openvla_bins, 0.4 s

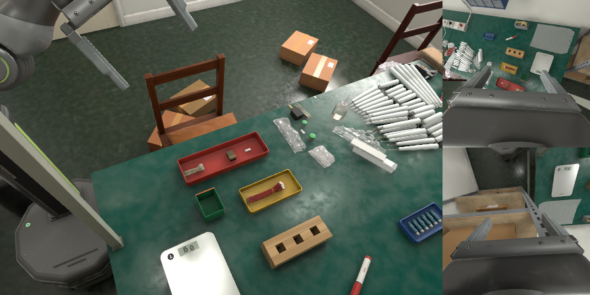R -378 214 225, -3 56 83, 91 -33 26, 110. L -89 -128 364, 54 66 52, -72 68 -12, 110. Camera 857, 3 -56 -83

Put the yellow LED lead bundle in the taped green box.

128 128 128 128 128 128 255 118 188 128 106 141 185 162
